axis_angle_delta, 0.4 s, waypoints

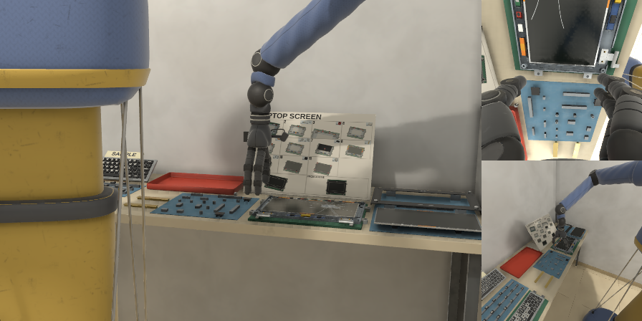R 544 -529 72, 0 0 -100, -92 40 0, 131, tips 0 -78 177, 15 75 178, -15 75 178. Base. Camera -1107 -268 442, 98 -12 -18, -12 -99 0

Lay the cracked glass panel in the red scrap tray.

position: -6.3 -14.3 -1.4; rotation: -0.34 -0.94 0.08 0.4; gripper: 13.0; thumb: 0.0 0.1 0.0; index: 0.0 0.0 0.0; middle: 0.0 0.0 0.0
base: 0.0 0.0 0.0
